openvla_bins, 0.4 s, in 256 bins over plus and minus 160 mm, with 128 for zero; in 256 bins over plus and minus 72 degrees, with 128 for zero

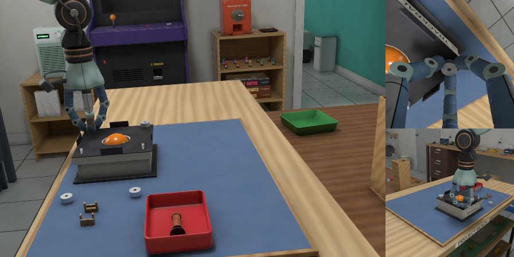R -235 -8 934, 6 94 35, -32 -31 89, 16, tips 0 -16 146, 13 8 147, -14 9 146. Base. Camera 388, -6 -94 -35

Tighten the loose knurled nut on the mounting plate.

128 128 128 133 206 157 2 128 128 128 128 128 128 128 127 128 128 128 128
